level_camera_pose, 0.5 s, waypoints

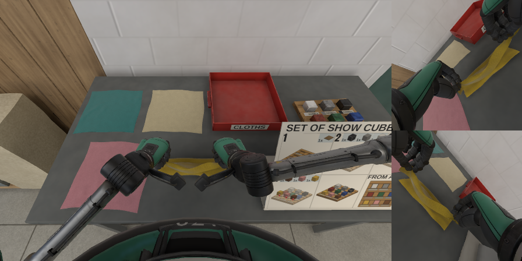R 75 515 247, 1 100 10, -26 -9 96, 0, tips 15 49 120, 22 55 125, 4 54 125, -12 50 122, -28 52 109. L -100 515 247, -1 100 9, -24 9 -97, 0, tips 15 -44 122, 21 -56 125, 5 -53 124, -12 -51 122, -27 -53 109. Base. Head 0 54. Camera 621, 0 82 58, 100 0 0
R519629312501600510474491596000t500500500i500500500m500500500r500500500l500500500 L475629312499600509476509403000t500500500i500500500m500500500r500500500l500500500 B500500500 E500500

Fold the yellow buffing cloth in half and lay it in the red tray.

R519619324501599516474485595000t503516492i498486494m500493497l500501500 L475619323498599516476515404000t502482491i499514494m500506498r500499500l499499500 E499500
